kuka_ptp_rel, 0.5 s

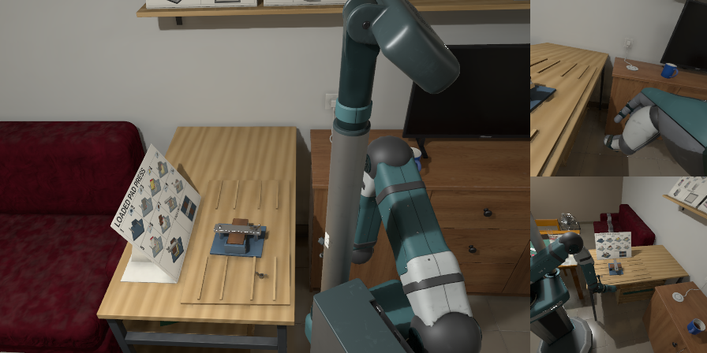R joints -78 53 122 -43 44, 131 517 72, -35 37 -86, 71 71 1, 17, tips 15 25 124, 15 69 125, 6 44 74. Torso joints 756. Base. Camera -354 -243 1099, 28 73 -63, 92 -39 -4

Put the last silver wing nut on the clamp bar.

GRIP(16.5)
SET_base({forward 54.9, left 7.8, turn_left 16.89})
